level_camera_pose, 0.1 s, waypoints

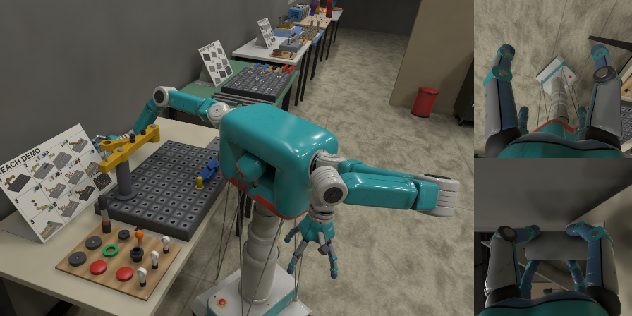R -608 808 1383, -74 0 -67, 48 70 -53, 55, tips 0 -34 122, 34 0 122, 0 34 123, -35 0 123. L 228 627 614, -1 100 -1, -75 -1 -66, 126, tips 0 73 123, 73 0 123, 0 -73 123, -73 0 123. Base. Camera 868, 4 50 86, 100 -7 0
R348702596426500433548570447055t500500500i500500500m500500500r500500500 L557657403499600499425499434126t500500500i500500500m500500500r500500500 B500500500

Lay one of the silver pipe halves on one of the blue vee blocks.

R348700596427501432549570448040t500523491i466500484m500465484r535500484
